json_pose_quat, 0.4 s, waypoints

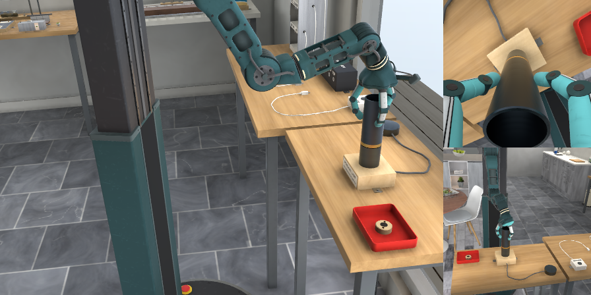R 527 176 997, 0 0 -100, -72 -69 0, 53, tips 0 -35 152, 30 17 152, -30 18 152. Base. Camera 366 -1100 1579, -18 86 -47, 98 18 -5
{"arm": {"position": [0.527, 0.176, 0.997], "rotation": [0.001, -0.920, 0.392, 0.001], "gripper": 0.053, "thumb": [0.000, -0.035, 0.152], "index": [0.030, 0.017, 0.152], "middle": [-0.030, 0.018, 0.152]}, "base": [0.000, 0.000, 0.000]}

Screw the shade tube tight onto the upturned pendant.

{"arm": {"rotation": [-0.001, -0.938, 0.347, 0.000], "gripper": 0.057, "thumb": [0.000, -0.036, 0.152], "index": [0.031, 0.018, 0.152], "middle": [-0.032, 0.018, 0.152]}}
